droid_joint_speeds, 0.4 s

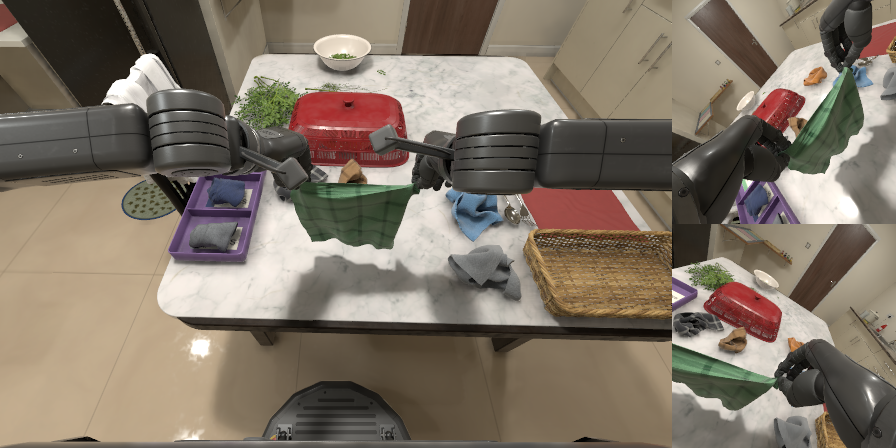R joints 98 47 -93 133 50 -91 100, 431 -143 281, 15 5 -99, 97 -20 14, 0, tips 15 49 120, 23 59 126, 4 52 123, -13 51 122, -28 52 109. L joints 94 45 -88 128 55 -68 63, 430 68 280, 12 -7 -99, -88 46 -13, 0, tips 14 -50 120, 25 -53 125, 3 -55 125, -13 -49 122, -28 -51 109. Torso joints 319. Base. Head 0 52. Camera 83 0 641, 59 0 -80, 0 -100 0

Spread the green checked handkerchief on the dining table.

[0.00, 0.00, 0.00, -0.01, 0.00, 0.01, -0.01, 1.00, 0.000, 0.000, 0.000, 0.000, 0.000, 0.000, 0.000, 0.000, 0.000, 0.000, 0.000, 0.000, 0.000, 0.000, 0.000, 0.00, 0.00, 0.00, -0.01, 0.00, 0.01, -0.01, 1.00, 0.000, 0.000, 0.000, 0.000, 0.000, 0.000, 0.000, 0.000, 0.000, 0.000, 0.000, 0.000, 0.000, 0.000, 0.000, 0.000, -0.002, 0.000, 0.000, 0.00, 0.00]
